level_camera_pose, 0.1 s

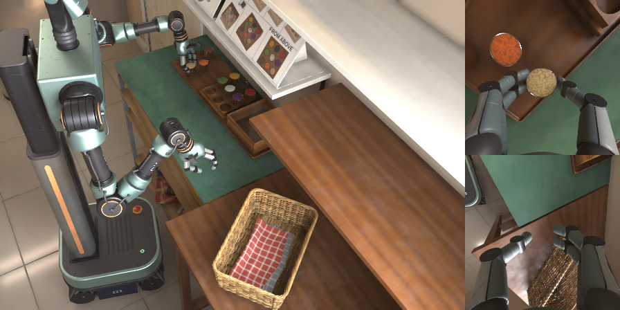R -58 1311 1074, 40 90 16, 88 -43 20, 33, tips 0 -26 145, 12 25 147, -12 25 146. L -155 1429 1760, 21 97 -6, -31 0 -95, 38, tips 0 28 145, 12 -28 147, -12 -28 146. Base. Camera 1484, 2 76 65, 100 -3 0
R485828518540590516588457520033t500500500i500500500m500500500 L461857690521597494469500405038t500500500i500500500m500500500 B500500500

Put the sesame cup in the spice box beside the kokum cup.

L462853689521597493469500405024t500487497i500510498m500509498
